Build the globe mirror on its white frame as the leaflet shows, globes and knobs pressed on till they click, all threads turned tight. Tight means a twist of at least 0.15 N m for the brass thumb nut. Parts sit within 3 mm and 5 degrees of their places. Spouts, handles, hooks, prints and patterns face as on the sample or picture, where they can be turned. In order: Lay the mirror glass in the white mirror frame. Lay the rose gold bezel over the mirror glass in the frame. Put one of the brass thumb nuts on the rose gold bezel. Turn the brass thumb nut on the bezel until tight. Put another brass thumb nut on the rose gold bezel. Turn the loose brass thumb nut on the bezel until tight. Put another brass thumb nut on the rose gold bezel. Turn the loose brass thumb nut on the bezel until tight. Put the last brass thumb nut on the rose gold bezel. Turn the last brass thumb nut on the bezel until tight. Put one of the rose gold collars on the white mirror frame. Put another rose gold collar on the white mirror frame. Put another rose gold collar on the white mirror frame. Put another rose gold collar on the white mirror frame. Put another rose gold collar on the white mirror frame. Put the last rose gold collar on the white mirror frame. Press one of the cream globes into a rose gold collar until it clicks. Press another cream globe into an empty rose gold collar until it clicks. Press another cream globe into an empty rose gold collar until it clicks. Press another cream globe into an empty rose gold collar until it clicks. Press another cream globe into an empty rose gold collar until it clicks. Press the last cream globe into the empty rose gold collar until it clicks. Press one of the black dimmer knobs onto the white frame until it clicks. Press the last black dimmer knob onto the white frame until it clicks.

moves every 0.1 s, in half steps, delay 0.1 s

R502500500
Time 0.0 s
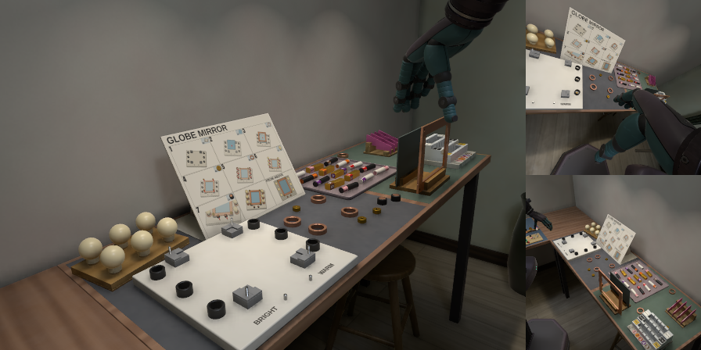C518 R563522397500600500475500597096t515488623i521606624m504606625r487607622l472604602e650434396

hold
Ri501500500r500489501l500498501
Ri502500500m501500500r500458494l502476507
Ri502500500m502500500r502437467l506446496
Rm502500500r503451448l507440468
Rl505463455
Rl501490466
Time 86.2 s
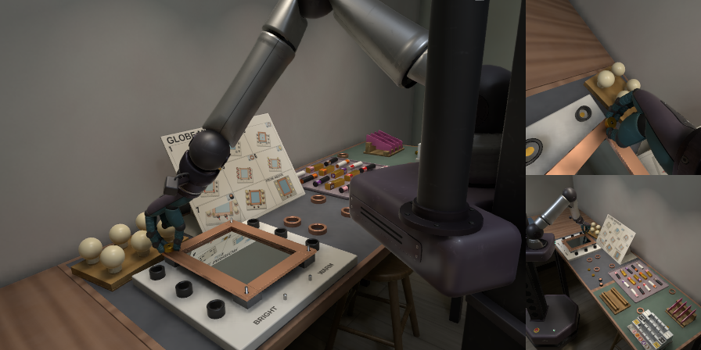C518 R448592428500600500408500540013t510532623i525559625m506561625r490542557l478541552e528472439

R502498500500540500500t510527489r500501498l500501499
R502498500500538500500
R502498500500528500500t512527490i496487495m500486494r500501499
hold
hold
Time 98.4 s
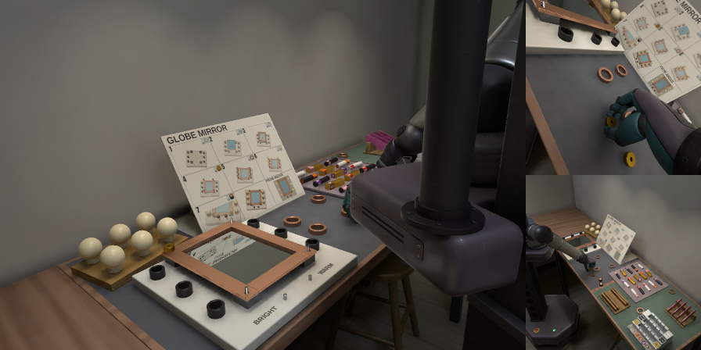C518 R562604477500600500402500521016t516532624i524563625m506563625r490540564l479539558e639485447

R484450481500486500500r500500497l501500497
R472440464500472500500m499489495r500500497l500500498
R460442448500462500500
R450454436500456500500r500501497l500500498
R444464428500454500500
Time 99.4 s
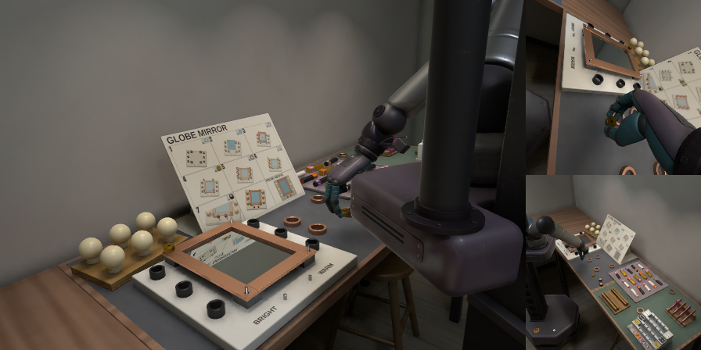C518 R544589456500600500404500471015t515532624i524562625m506562625r490542557l478541552e627474450

R439486423500452500500
R438486420500452502500
R438486420500452502500
R440486421500452500500
R439486423500452500500
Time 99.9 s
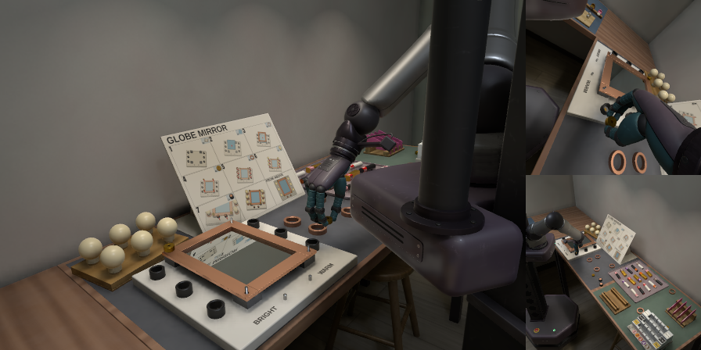C518 R532587440500600500420500440015t515532624i524562625m506562625r490542556l478542552e613474458

R439488423500454500500
R439488423498454500500
R439488423500452500500
R440488421500452500500
R440490421500452502500
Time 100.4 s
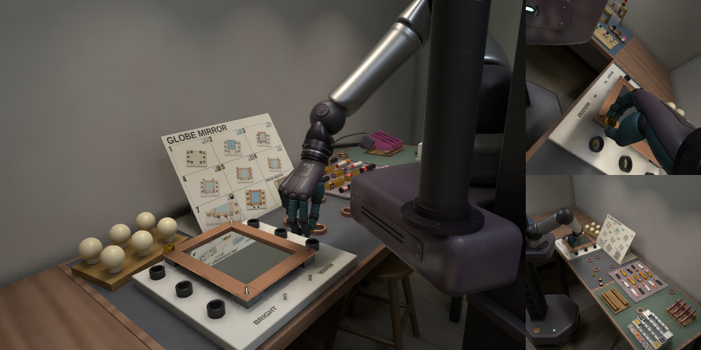C518 R517584422501600501448501415015t515532624i524562625m506562625r490542556l478542552e593475465

R440490421500454502500
R440492421498452501500
R439492423500452500500e380518500
R439494423500452500500e380520494
R440494421500454500500
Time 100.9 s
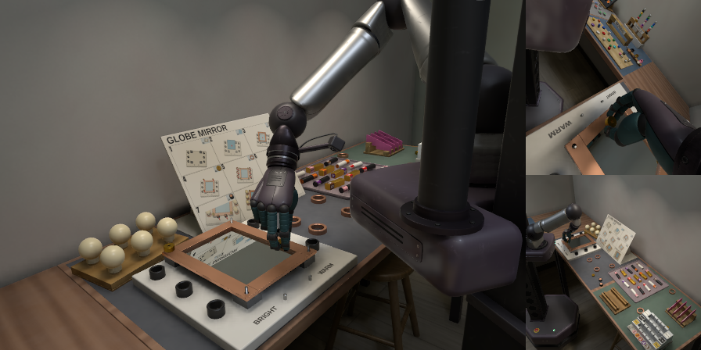C518 R506583408500600500476500403015t515532624i524562625m506562625r490542556l478542552e569478467

R440498421500454502500
R441504423500454502500
R448516431500460500500
R455526441500470500500
R473524460500482500500
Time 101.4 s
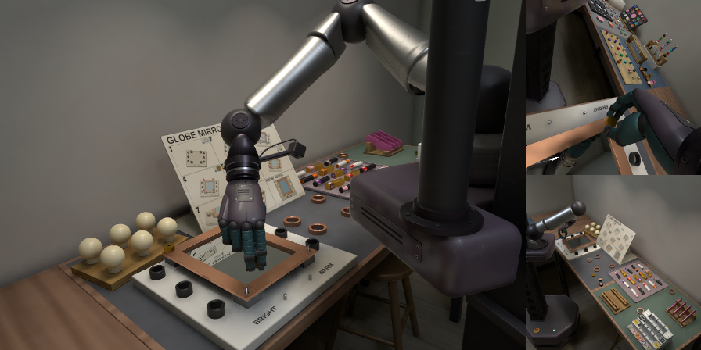C518 R492585392500600500510500400015t515532624i524562625m506562625r490542556l478542552e546485462

hold
hold
hold
hold
R500498498
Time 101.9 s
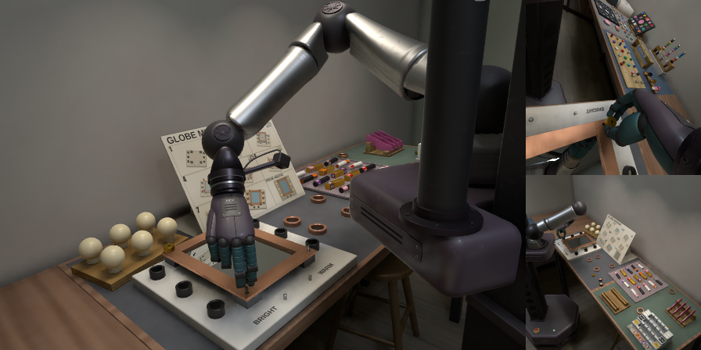C518 R490586389500600500513500401015t515532624i524562625m506562625r490542556l478542552e542487461

hold
Re490476483
Re482452464
Re476436448
Re476436442
Rt500519494i499491497r500501499l500500499e476440440
Re477444438
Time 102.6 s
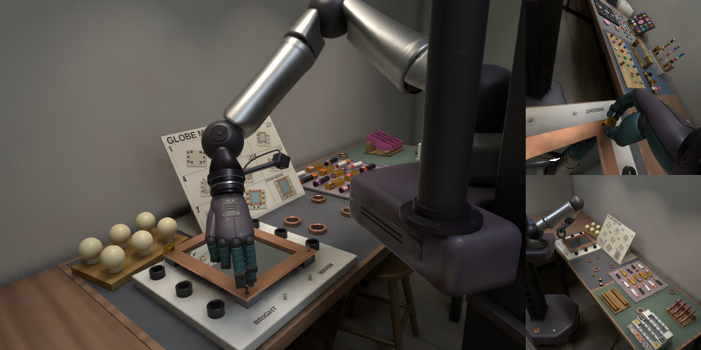C518 R490586389500600500513500401015t515532624i524562625m506562625r490542556l478542551e538476452

Re481458452
hold
hold
hold
hold
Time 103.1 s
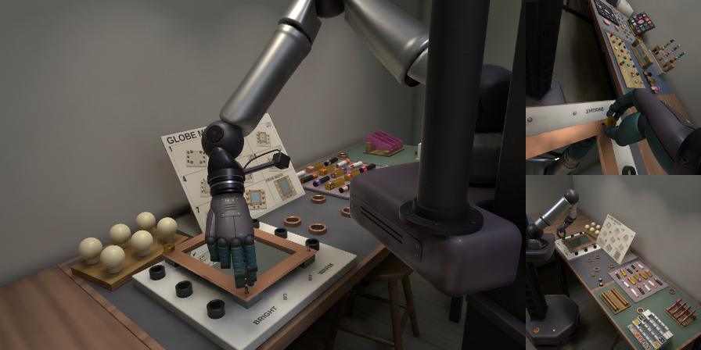C518 R490586389500600500513500401015t515532624i524562625m506562625r490543555l478542551e536471446

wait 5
R504500499
Rt502519493
hold
R504498499
hold
hold
hold
R503506503
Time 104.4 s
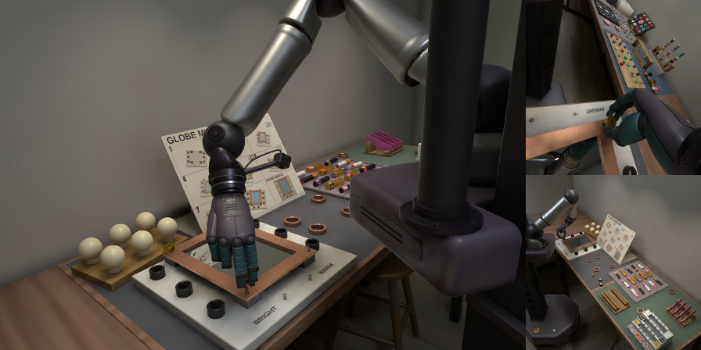C518 R491586389500600500513500401015t515532624i524562625m506562625r490543555l478542551e536471446

R505512505
R505516505
R503516503
R502514500
R502514499500506500500
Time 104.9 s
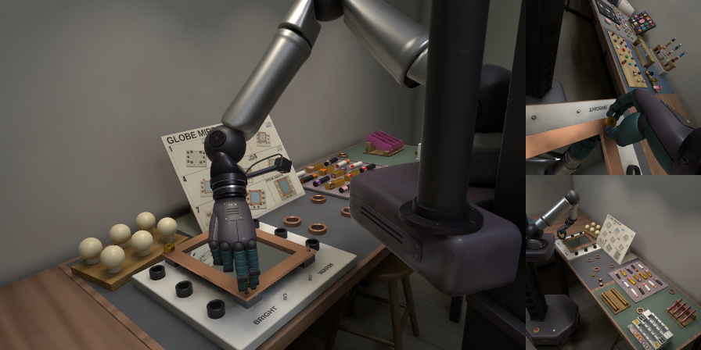C518 R491589390500600500513500401015t515532624i524562625m506563625r490543555l478542551e535473447

R502510499500534500500
R504506501500562500500
R504500501500558500500
R504498501502538500500
hold
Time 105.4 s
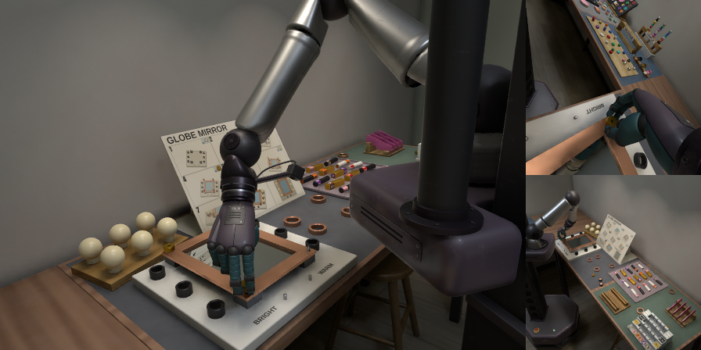C518 R491591390500600500483500401015t515533624i524562625m506563626r490543555l478542551e539472449

hold
hold
R504498501500500500500
Rt501509498i499495499m500494498
Rt500499500i500499500m500499500
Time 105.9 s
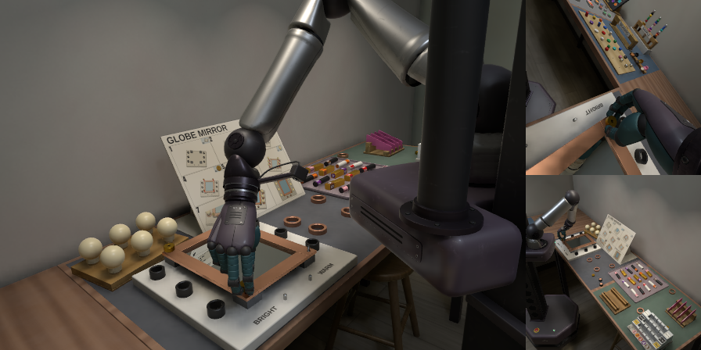C518 R491591390500600500482500402016t515532624i524563625m506564626r490543555l478542551e539471449

R502496500t500498500i500502500m500502500
Rt500496500i500504500m500504500
R502496500500490500500t500489500i500510500m500509499r500499502l500499501
R502496499500474500500t500489500i500512500m500510499r500498506l501498505
R503498497500458500500i499507500m500506499r500499504l501499504
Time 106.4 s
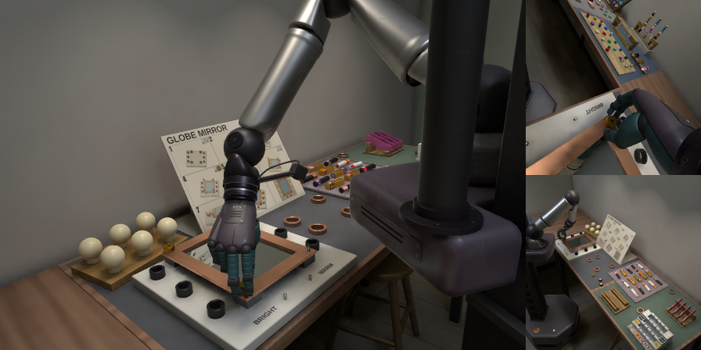C518 R491590390500600500487500401036t515523624i525573626m506573625r490542558l478540552e539471449

R500498498500450500500i499501500r500498504l501498504
R502498499500456500500m500499500r500499505l501499504e472512487
R502498499500472500500i500499500l501500504
hold
Rr500500502
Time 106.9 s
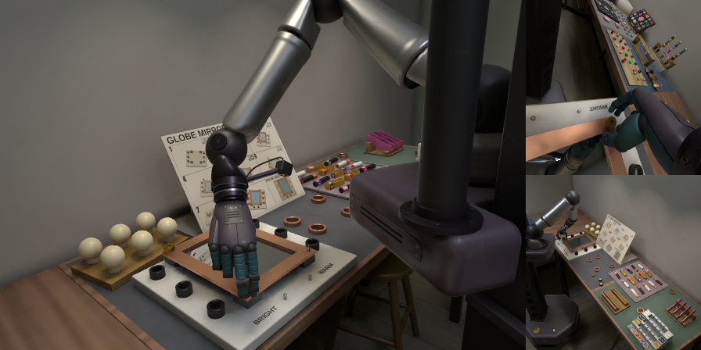C518 R491590390500600500513500401040t515519624i524574625m506574625r490540565l479539559e535473447

Rl500500501
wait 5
R502502486
R505504474
R516504469
R528502470
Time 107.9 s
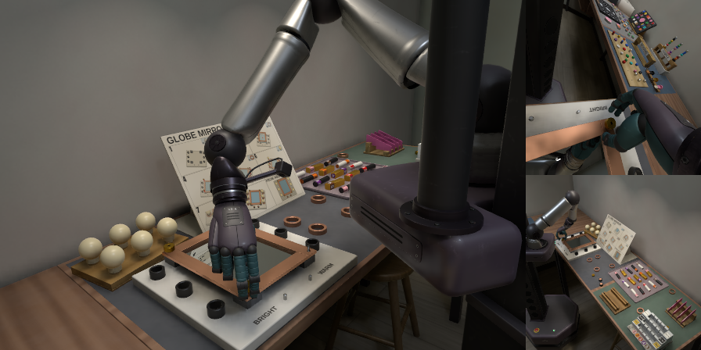C518 R492591387500600500513500401040t515519624i524574625m506574625r490540566l479539560e533474446

R531500467
R523500458
R502500453t501505500
R478500457t499506500
R461500476t497506500
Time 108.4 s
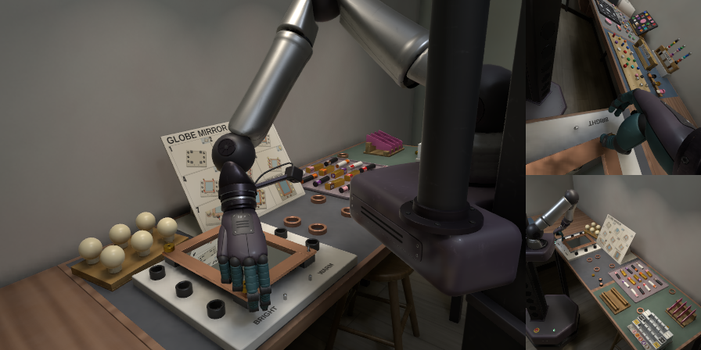C518 R495591381501600500513500401042t519517625i524574625m506574625r490540566l479539560e531473444

R452500500t493504500
R464500526t493500500
R481500543t495496500
R507500545t497495500
R525500539t500493500
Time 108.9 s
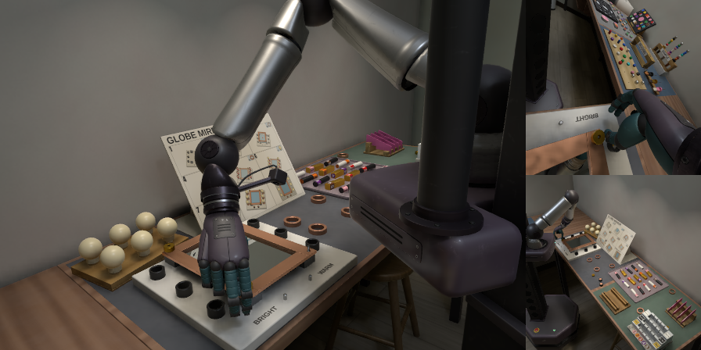C518 R488591382500600500513500401035t511525624i524574625m506574625r490540566l479539560e530475444

R541500519t502494500
R546498497t505496501
R537498475t506499501
R523498460t505502500
R499500454t503505500
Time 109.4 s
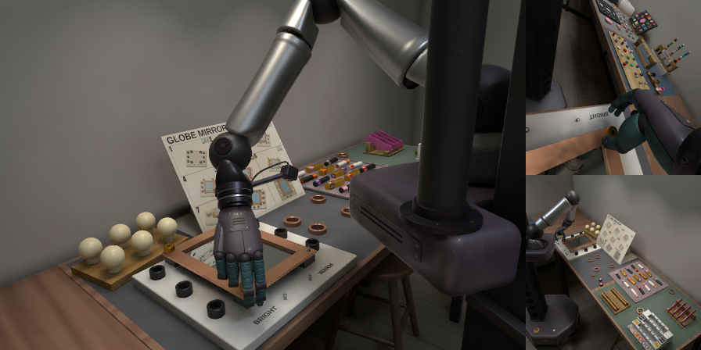C518 R495591383500600500513500401046t516513625i524574625m506574625r490540566l479539560e533473446

R480500458t501507499e470504472
R462500478t498508499e471508478
R454498501t494506499
R463498525t492502500
R479500542t492497501
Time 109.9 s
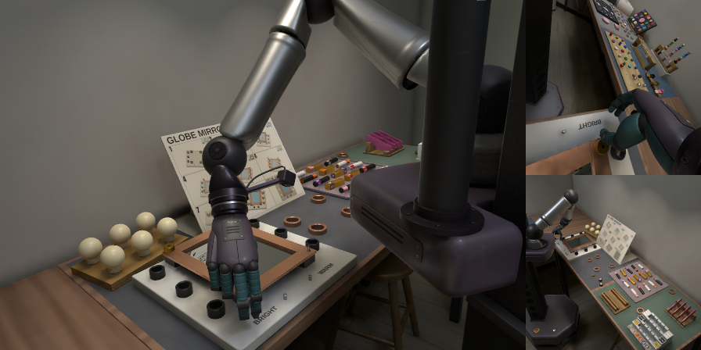C518 R489591379500600500513500401032t517527623i524574625m506574625r490540566l479539560e529474442

R503502546t495493501
R523502541t499490502
R540500521t502491501
R548500500t505494501
R539498477t506498500
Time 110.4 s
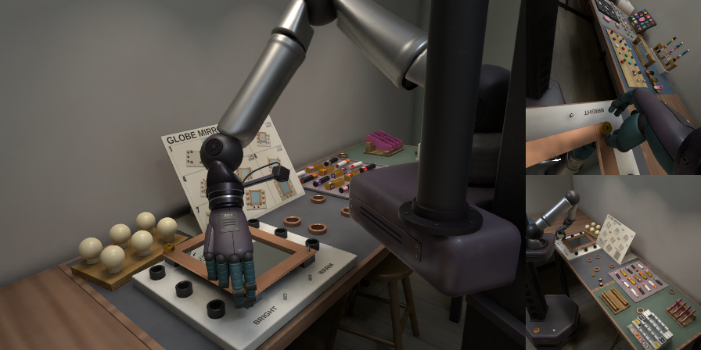C518 R493591386500600500513500401045t511515624i524574625m506574625r490540566l479539560e533474446

R523498460t505502500
R499498454t503504500
R479500460t501506500
R462500478t498507500
R454500501t494507500
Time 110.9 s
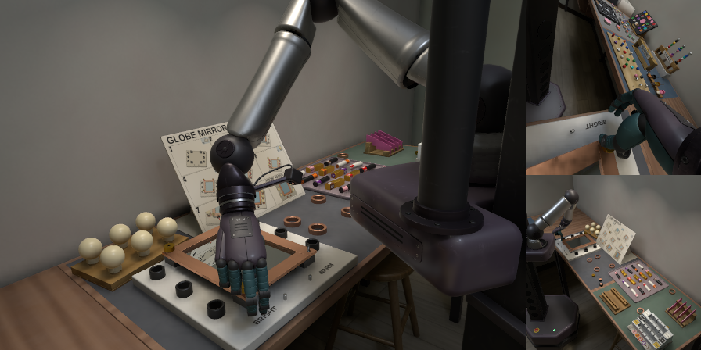C518 R494591379501600500513500401044t523516625i524574625m506574625r490540566l479539560e530474443

R460500527t491503500
R478502544t491498500
R504502549t494494500
R522502545t498492500
R524500537t501492501
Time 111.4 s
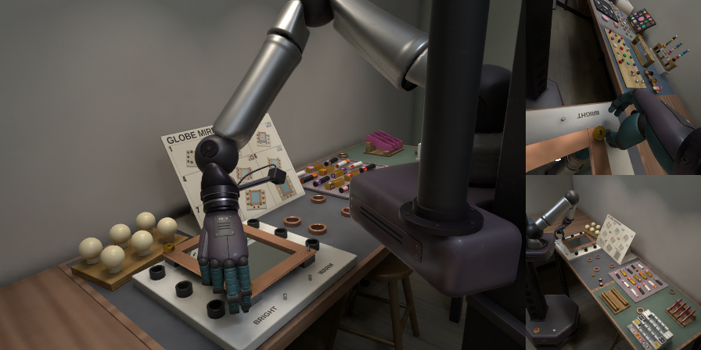C518 R488591384500600500513500401035t509524624i524574625m506574625r490540566l479539560e531475445

R516500533t504494501
Rt505497501
R501500513t503501500
Rt502502500
R502498500
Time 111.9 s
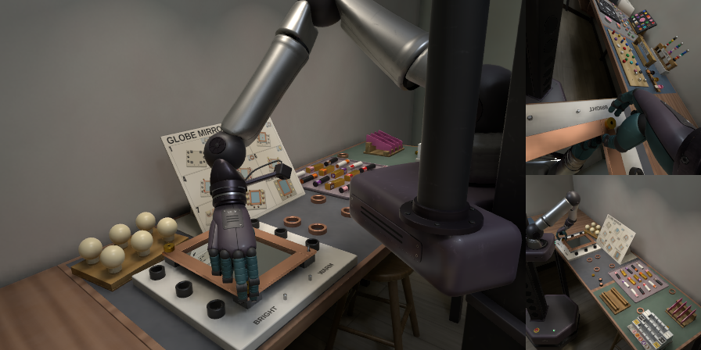C518 R491592389500600500513500401042t514517625i524574625m506574625r490540566l479539560e534475448

hold
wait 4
R503500488e492496490
R507500479
R519500474
R529498474
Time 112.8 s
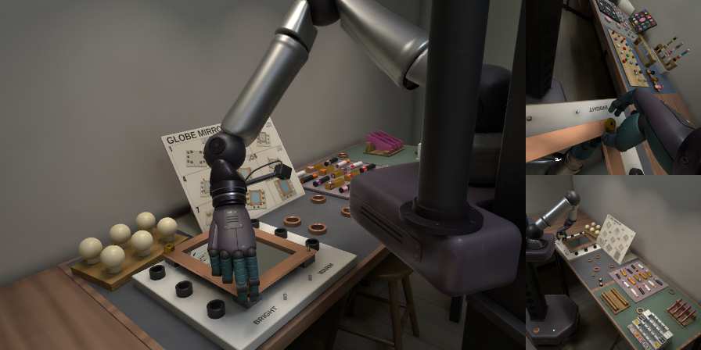C518 R491592387500600500513500401041t515519625i524574625m506574625r490540566l479539560e533474446

R532498471
R524498463t501503500
R507500456t500505499
R489500456
R471500470t498505499
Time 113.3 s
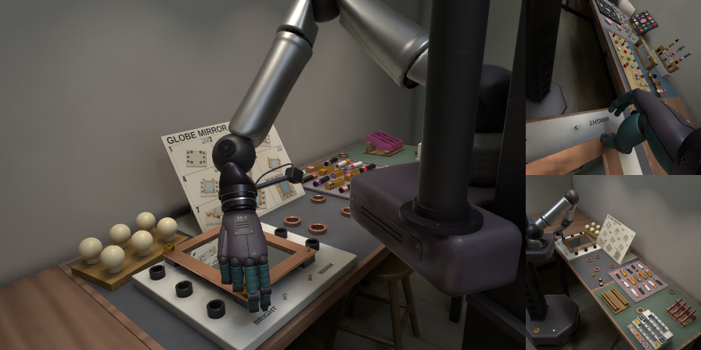C518 R495592380501600500513500401041t519518624i524574625m506574625r490540566l479539560e531473444

R458498487t495504499
R458498512
R467500531t495498500
R480500545t497496501
R491500549t499494501
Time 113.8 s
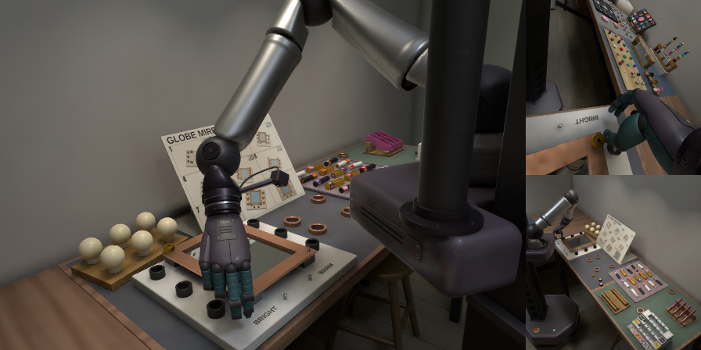C518 R487592382500600500513500401036t513523623i524574625m506574625r490540566l479539560e529475443

R511500546t501495501
R525498537t502498501
R527498523
Rt502500500
hold
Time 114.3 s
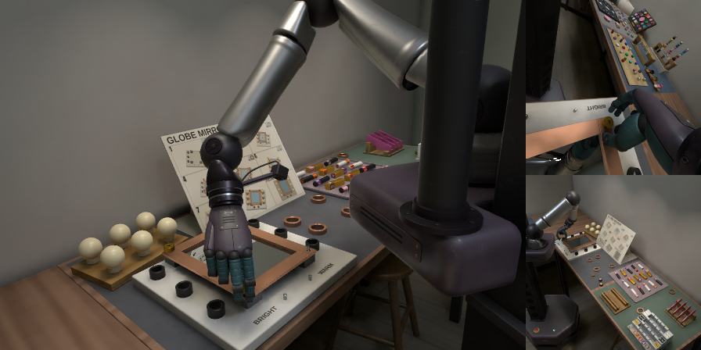C518 R490592389500600500513500401040t514519625i524574625m506574625r490540566l479539560e533475447

hold
hold
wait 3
R505500489
R507500479
R521498474
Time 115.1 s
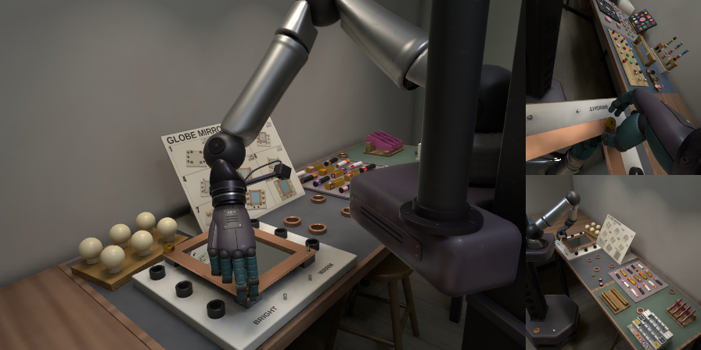C518 R491592388500600500513500401040t515519624i524574625m506574625r490540566l479539560e533475447

R532498473
R533498467
R523500458t500503500
R499500454
R478500457t498506499e468504471
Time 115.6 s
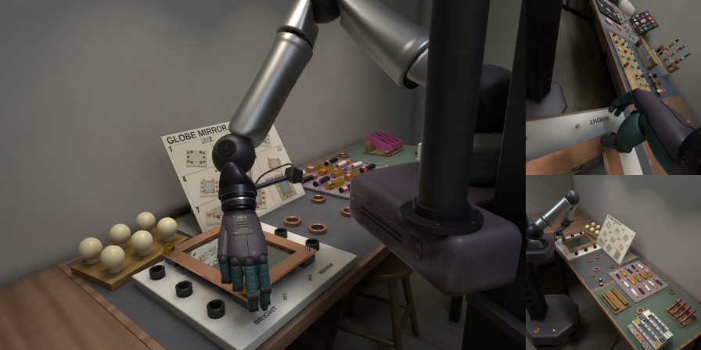C518 R495592381500600500513500401043t518516625i524574625m506574625r490540566l479539560e532473445

R454498472
R440498493t493505499
R450500526t493500500
R474500551t498498500
R509498562t501497501
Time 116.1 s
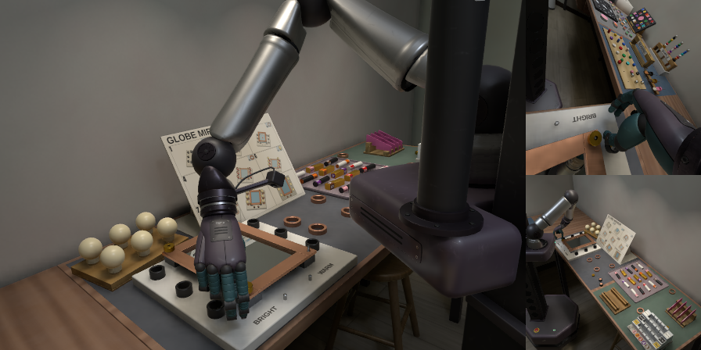C518 R486592381500600500513500401037t513522624i524574625m506574625r490540566l479539560e528475443

R533498558
R534498538
R522500518
hold
hold
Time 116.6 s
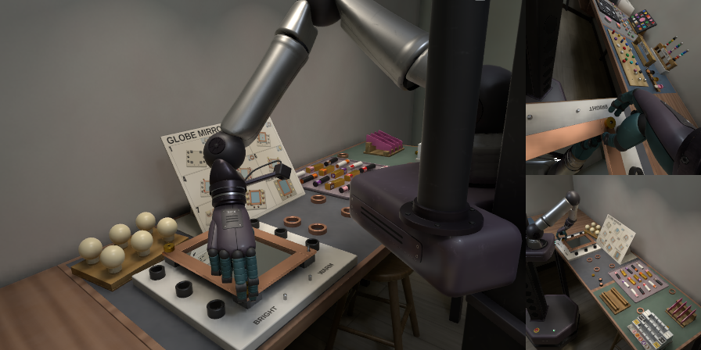C518 R491592389500600500513500401040t515520625i524574625m506574625r490540566l479539560e533475447

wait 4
R502496500t500506500i500495500m500495500
hold
R502498500t500506500i500495500m500495500
R502502499t500505500i500495500m500495500
Rt500505500i500495500m500495500
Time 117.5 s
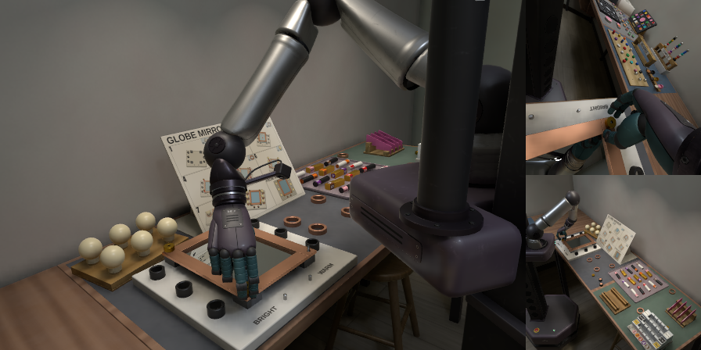C518 R491592390500600500513500401028t515526625i524569626m506569625r490540566l479539560e534475447

Rt500505500i500494500m500495500
Rt500506500i500494500m500495500
Rt500507499i500494500m500495500
Rt500508499i500499500m501500500
Rt501509499
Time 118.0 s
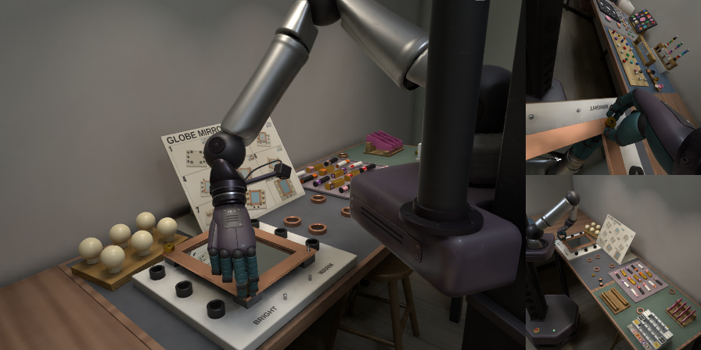C518 R491592389500600500513500401019t514529625i524562626m506563626r490540566l479539560e533474447

Rt501507499i499495499m500497499
Rt502512496i498491497m499492497r500500498l500500498
Rt503518494i498487496m499489496r500500497l501500497
Rt503521493i498487496m500489496r500500497
Rt503521493i498488496m500491496r500500497l501501497
Rr500500497
R502502499500516500500r500500497l500500498
R502500499500546500500r500500497l500500498
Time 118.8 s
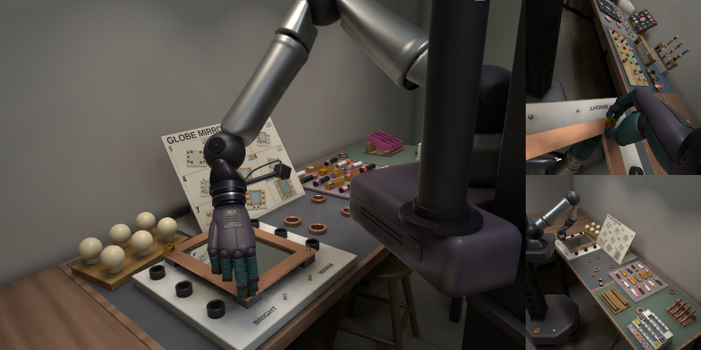C518 R491592389500600500511500401015t514531625i524561626m506561625r490540561l479540555e534474447

R502500499500572500500
R504500501500586502500r500501497l500501498
R502500500500588502500t504518494i498490497m500493497l500501498
R502500500500586500500t504520494m499492497
R502500500500582500500t505521493i498489496m499491496r500501499l500501499
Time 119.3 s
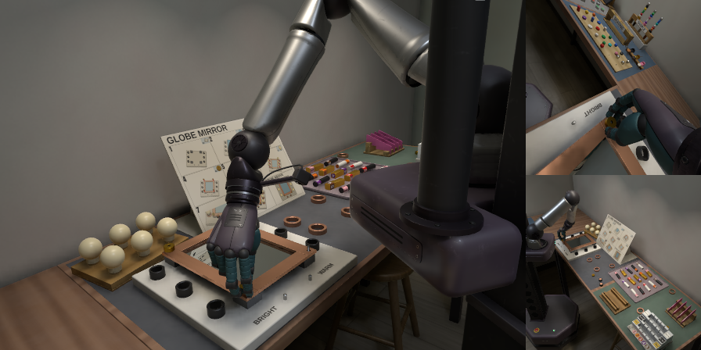C518 R491592389500600500463500407015t513531625i525561626m506562625r490541557l478541552e541471450

R502500500500580500500t504519494i498490497m499492497l500501499
R502500499500576502500t505521493i497489496m500492497r500501499
R502500499500576502500r500501499e505512514
R502500500500574500500r499502499e498520514
R502502500502574500500
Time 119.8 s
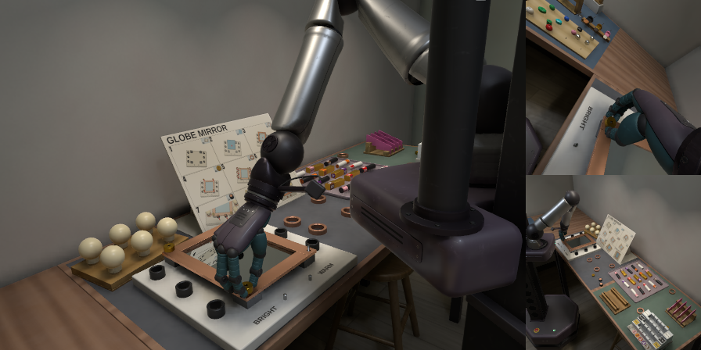C518 R491592389500600499416500446015t514531625i524561626m506561625r490542556l478542551e544471452

R502502500502576500500
R502500499502576500500
R502500499500578500500
R502500499502580500500
R502500500502582500500e436538477
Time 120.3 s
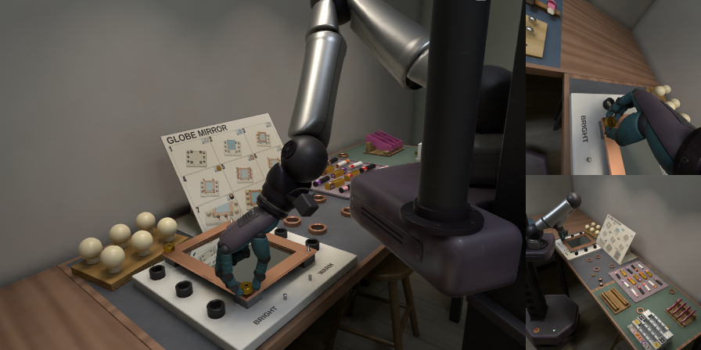C518 R491592389501600499400501493015t514531625i524561626m506561625r489543556l478542551e537476451

R502500499502584500500
R502500500502586500500
R502500500502586500500
R502500500502588500500e433540456
R502500500502590500500
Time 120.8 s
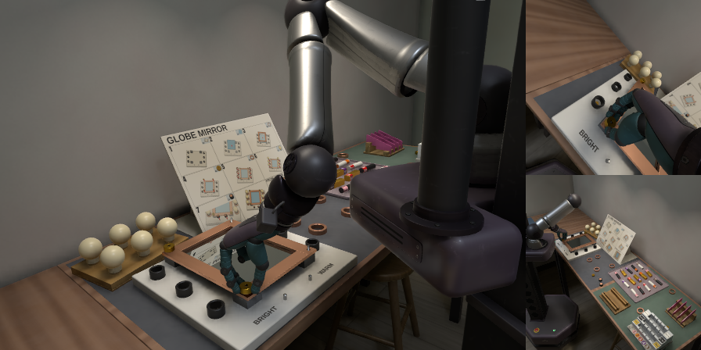C518 R491592389500600499414500551015t514531625i524561626m506561625r489543556l478542551e523484444

R504500499502576499500
R504500499502548499500
hold
Rt502515495i498491497m500495498
Rt502517495i498490497
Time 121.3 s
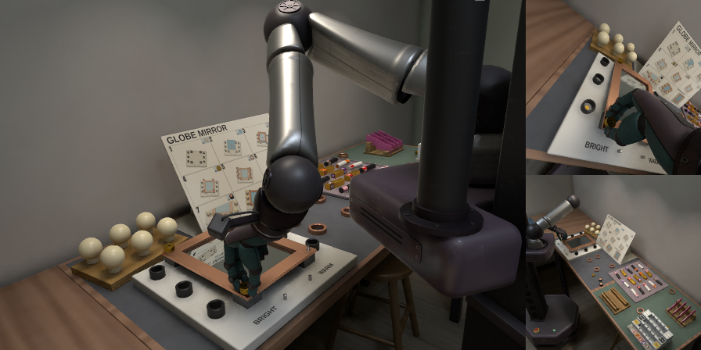C518 R491592389500600500441500581015t515531625i524561626m506561625r489543556l478542551e517488439

R502500500t502519494i498489496m500494497
Rt501515496i498491497m500495498
Rt500505499i499497499m500498499
R502498500t500499500i500501500m500501500
Rt500497500i500504500m500503500
R502498499500494500500t500495500i500505500m500505500
R500498498500464500500t500490499i500511499m500511500r500498504l501498503
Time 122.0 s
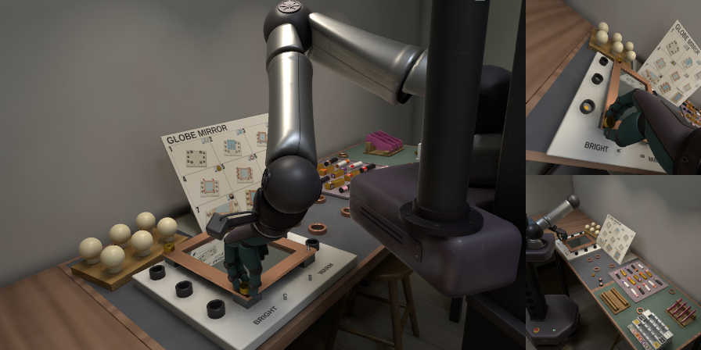C518 R491592389500600500441500581022t515527625i525565626m506564625r489543556l478542551e517488439

R500498498500430502500t500493499i499508499m500508500l500499503e541474535
R500498498498406501500t500497500r500498507l501498505
R502498499498394500500i499500500r500500504l500499503
R502498499500392500500r500500504
R504498499500392500500l500500502e588460551
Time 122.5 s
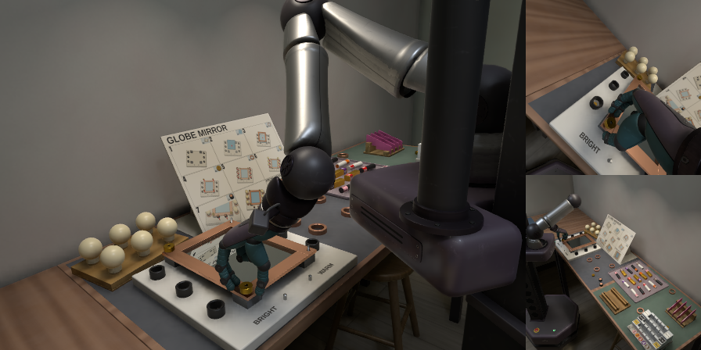C518 R490592389501600500406501533036t515521625i523572625m506572625r490541563l478540556e528481447

R504498499500394502500r500500502
R504498499500398502500r500500502l501500502
R504498501500400502500
R504498501500402502500r500499501l501500501
R502498500498404500500
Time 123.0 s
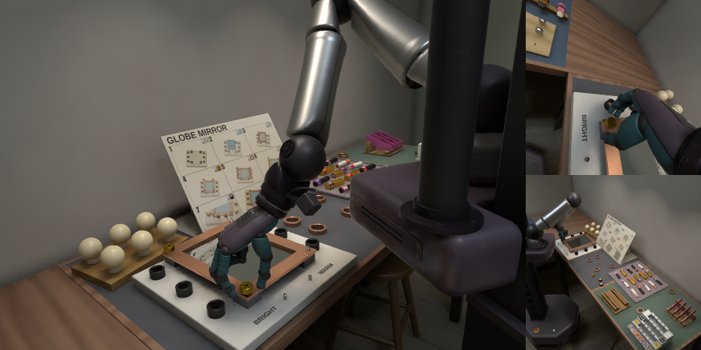C518 R490592389500600501408500461036t515521625i523572625m506572625r490541566l479539559e542473453

R502498500498404500500l500500501
R502498500500406500500
R504498501500404500500
R504500501500404500500e471504482
R504500501500400500500
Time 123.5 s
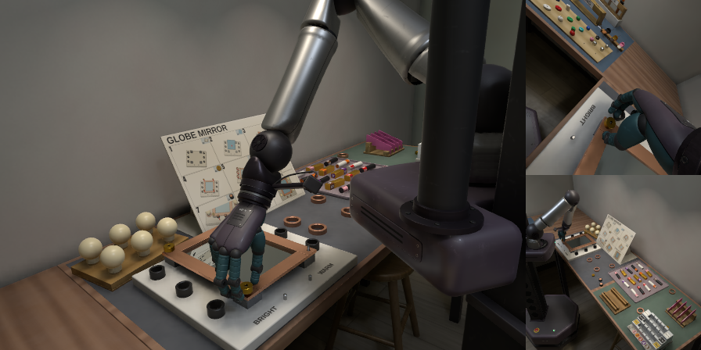C518 R490592389500600500460500409036t515521625i523572625m506572625r490540566l478539560e541470450

R502500499498396500500
R502498499500400498500
R504498501500428498500
R504498501500460498500
hold
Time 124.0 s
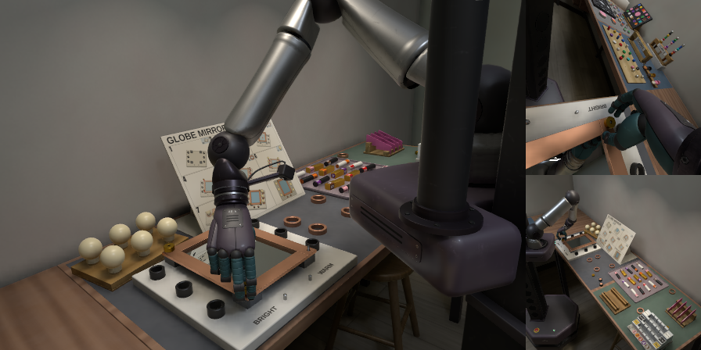C518 R490592390500600500511500401036t515521625i523572625m506572625r490540566l478539560e534474447

hold
hold
hold
R500500498t500507499i500496500m500495500
R503502497
Rt500506500i500496500m500495500
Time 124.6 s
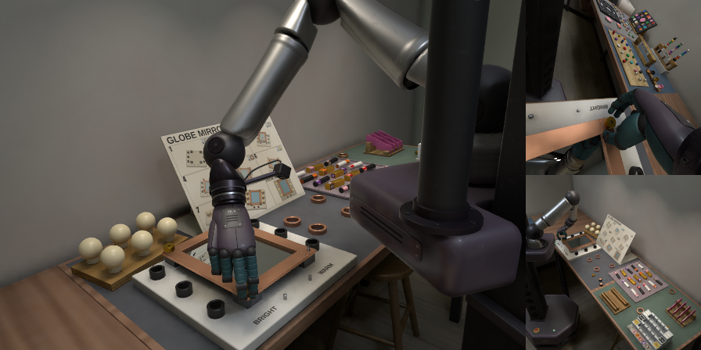C518 R491592389500600500513500401027t515526624i523569625m506568625r490540566l478539560e533474446

Rt500504500i500496500m500495500
R502500499i500496500m500495500
Rt500505500i500496500m500495500
Ri500496500m500495500
R502500499500504500500t501500500i500496500m501500500
